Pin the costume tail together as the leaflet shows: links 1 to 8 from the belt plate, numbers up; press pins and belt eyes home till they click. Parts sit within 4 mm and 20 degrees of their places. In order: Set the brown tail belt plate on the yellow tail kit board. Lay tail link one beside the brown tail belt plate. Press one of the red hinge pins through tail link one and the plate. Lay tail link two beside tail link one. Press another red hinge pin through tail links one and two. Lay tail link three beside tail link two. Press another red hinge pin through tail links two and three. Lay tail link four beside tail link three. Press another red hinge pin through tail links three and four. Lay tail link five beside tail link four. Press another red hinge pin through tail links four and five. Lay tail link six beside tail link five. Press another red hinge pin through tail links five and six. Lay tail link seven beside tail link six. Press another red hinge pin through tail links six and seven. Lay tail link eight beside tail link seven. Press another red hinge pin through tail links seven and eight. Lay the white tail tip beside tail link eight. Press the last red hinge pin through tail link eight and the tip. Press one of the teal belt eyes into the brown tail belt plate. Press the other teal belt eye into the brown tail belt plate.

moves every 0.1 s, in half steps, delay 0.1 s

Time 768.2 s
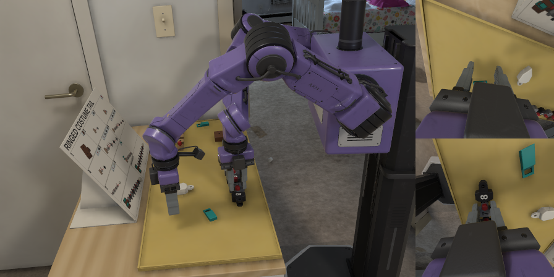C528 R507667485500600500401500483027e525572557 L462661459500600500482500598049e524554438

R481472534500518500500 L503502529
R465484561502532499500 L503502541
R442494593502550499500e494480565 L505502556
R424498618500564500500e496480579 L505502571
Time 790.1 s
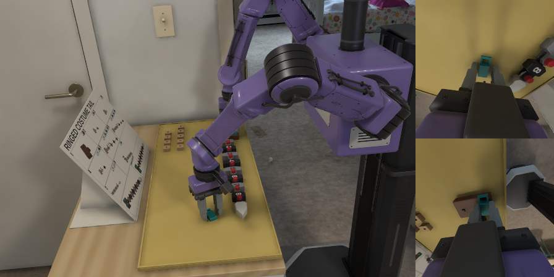C528 R509668575499600500600501506022e542537565 L487674463500600500592500540035e532561424

L495500504
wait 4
R500510500 L496502501
R500506500499500498510 L496502501500500500474
R500504500
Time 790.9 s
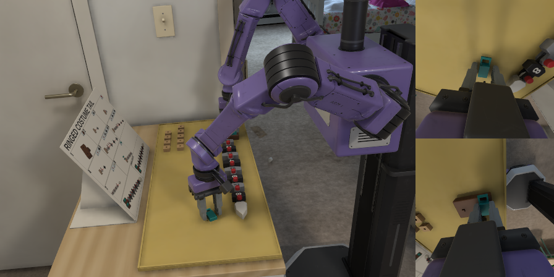C528 R509668575499600500600501506022e542537565 L487674463500600500592500540035e532561424

hold
hold
R502494499 L502496499
R502488499 L500484500
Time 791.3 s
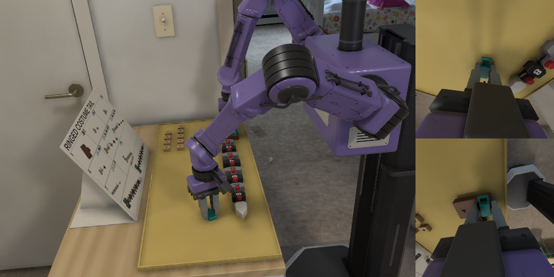C528 R509669575500600500600500506032e542537566 L487674463500600500592500540022e532561424

R500478500 L500466500
R500466500 L500446503
R501460502 L501432504e527470488
R501466502 L499442521e517476502
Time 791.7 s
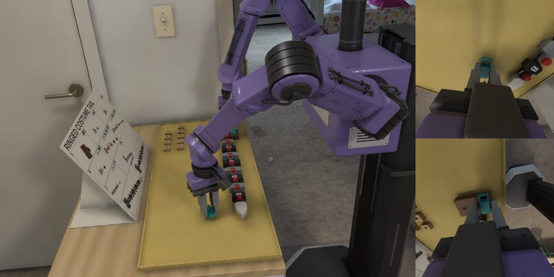C528 R509666575500600499600500506032e545536565 L486670463500600500592500540022e534558423

R500478500 L497460544e501484520
R500490500 L493480582e481494552
L491492617e466500581
L490498647e458508603
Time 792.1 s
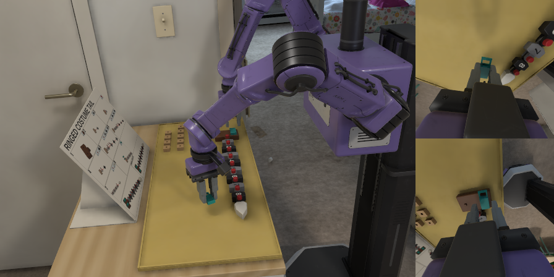C528 R509662575500600500600500506032e549534563 L486662469500600500592500540022e535555425

L488500664e457514617
L487500672501498502500e461522621
L487500675e466530625
L488500676501498502500e473538627
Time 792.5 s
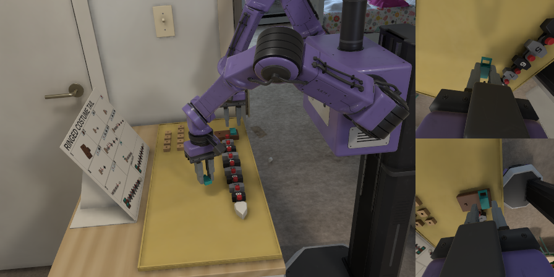C528 R509661575500600500600500506032e549533563 L484662492500600499592500540022e529557442

L490502672e480544626
L491502658e487548615
L492500637e494548599
L494500599
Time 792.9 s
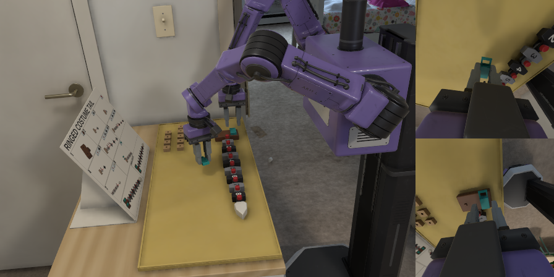C528 R509662575500600500600500506032e549533563 L482662519500600499591500541022e525563462

L496500564
L497500531
hold
hold
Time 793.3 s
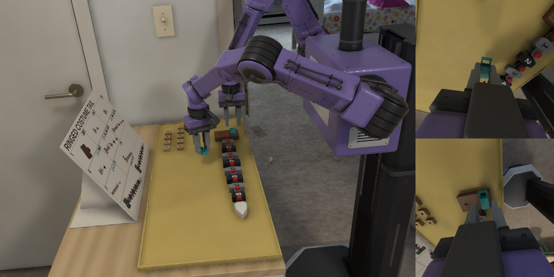C528 R509662575500600500600500506032e549534563 L482662532500600500591500541022e525568471

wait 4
L500500497
hold
hold
hold
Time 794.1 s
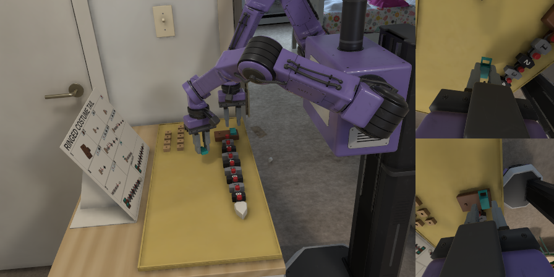C528 R509662575500600500600500506032e549534563 L481662532500600500591500541022e525568471

hold
B500500496
B500500484
B500500466
R500500503 L503500503 B500500448
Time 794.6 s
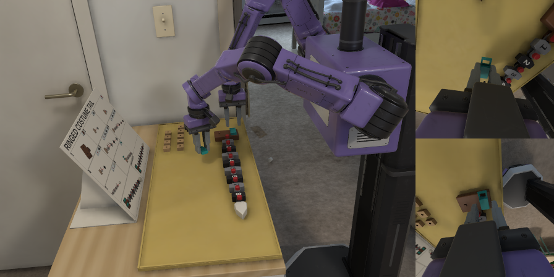C528 R510662576500600500600500504032e550534564 L482662533500600500592500540022e524568472

R501500504 B500500436
B500500428
L501498502 B500500426
B500500429
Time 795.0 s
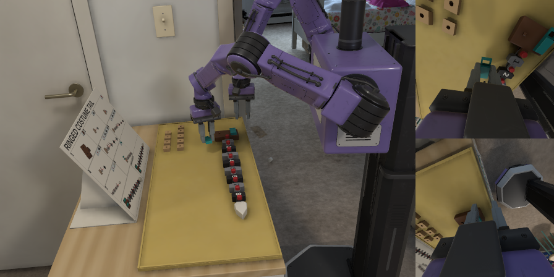C528 R521662591500600500599500488032e559534572 L487662553500600500597500525022e518568486

B500500439
B500500453
B500500470
hold
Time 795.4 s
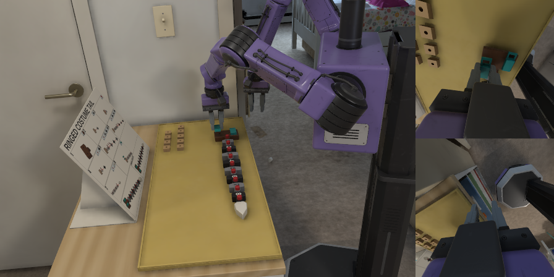C528 R536662604500600499596500471032e569534579 L495662573500600500600500507022e515568501

R497500497 L498500494
hold
R499500498
L500500500
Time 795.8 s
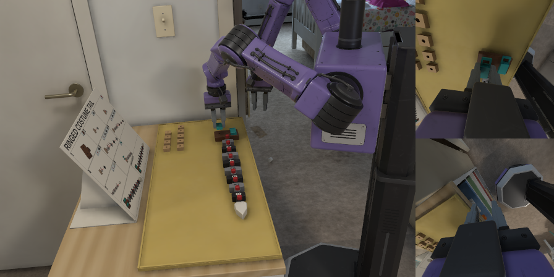C528 R538662605500600500595500469032e571534580 L496662575500600500600500505022e514568503

hold
hold
hold
L500512500500498500500
L500526503500496500500
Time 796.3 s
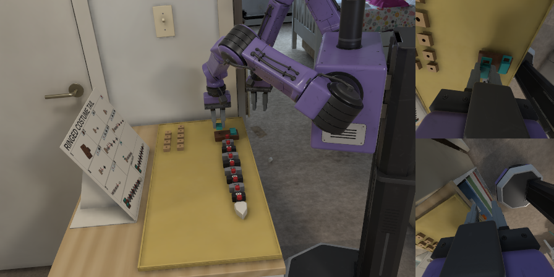C528 R538662605500600500595500469032e571534579 L496662575500600500600500505022e514568502

L500532503
L500528503
L498520501
L500518500
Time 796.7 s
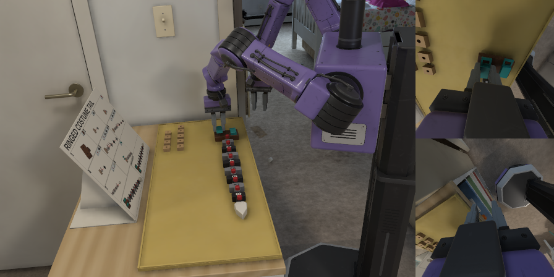C528 R538662605500600500595500469032e571534579 L496666575500600500600500507022e514570504

L500518500
L500518500
L500518500
L500518500
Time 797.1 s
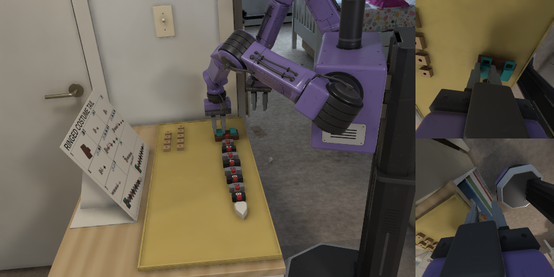C528 R538662605500600500595500469032e571534579 L496669575500600500600500507022e514572505

hold
hold
hold
L502510499500502500500
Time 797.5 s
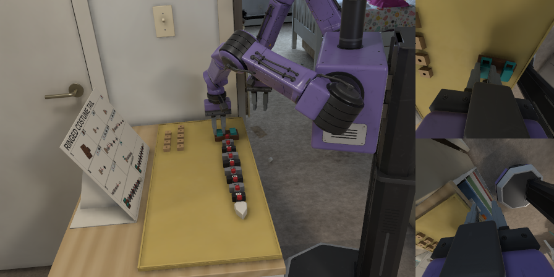C528 R538661605500600500595500469032e571534580 L496669575500600500600500507022e514572505

L502502499500504500500
hold
hold
hold
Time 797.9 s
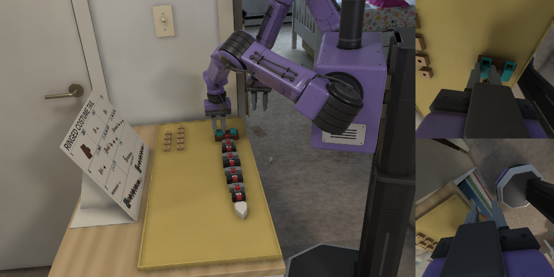C528 R538662605500600500595500469032e571534579 L496669575500600500600500506022e514572505

L500502497
L499502496
hold
hold
hold
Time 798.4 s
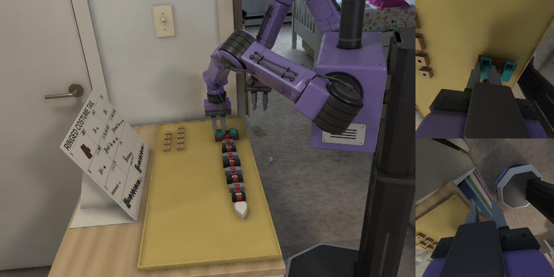C528 R538662605500600500595500469032e571534579 L496669575500600500600500505022e514572504

hold
L499502498500500500510
hold
hold
hold
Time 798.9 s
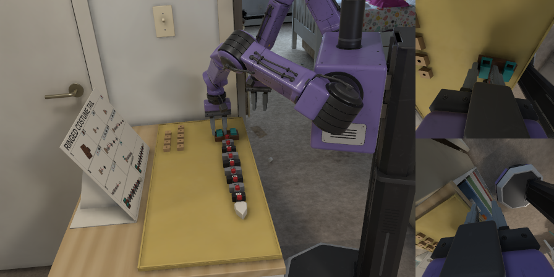C528 R538662605500600500595500469032e571534579 L496669575500600500600500505032e514572504

L500492500
L500480500
L500466500
L502456499
L509444498
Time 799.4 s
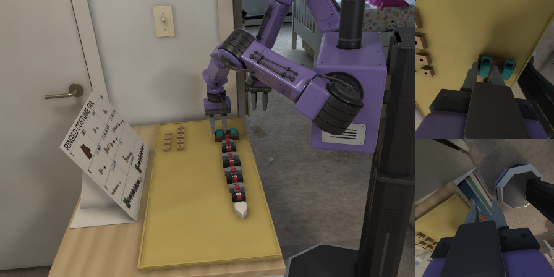C528 R538662605500600500595500469032e571534579 L496667575500600500600500505032e514571504

L519432495
L531420490500500500528e514448476
L537410488e517440470
L534416487e515448472
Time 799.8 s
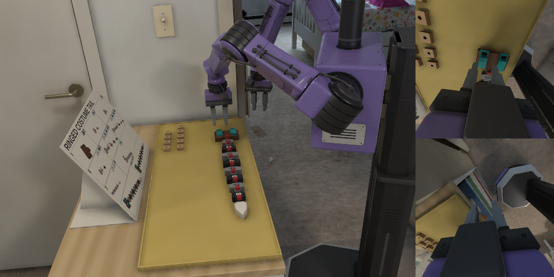C528 R538662605500600500595500469032e571534579 L498657574500600500600500505037e516564501

L528434490
L518460493
L509480498
hold
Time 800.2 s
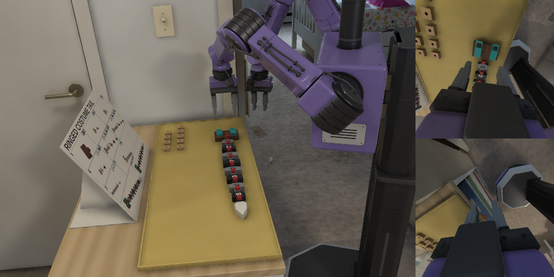C528 R538662605500600500595500469032e571534580 L503646572500600501600500506060e518557497

hold
hold
hold
hold
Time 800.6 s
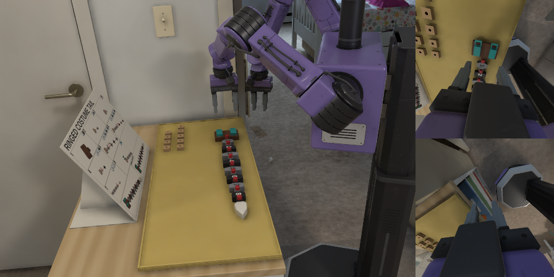C528 R538662605500600500595500469032e571534579 L503645572500600501600500506060e518556497

hold
hold
hold
hold
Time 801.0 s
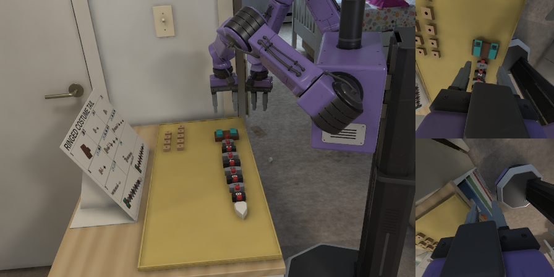C528 R538662605500600500595500469032e571534579 L503645572500600500600500506060e518556497

hold
hold
hold
hold
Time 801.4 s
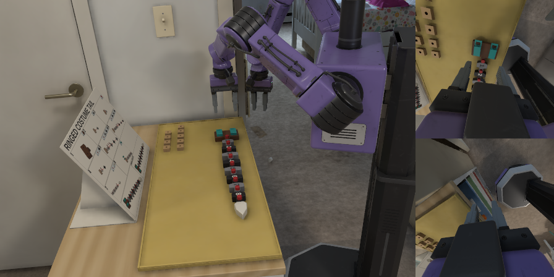C528 R538662605500600500595500469032e571534579 L503645572500600500600500506060e518556497

done
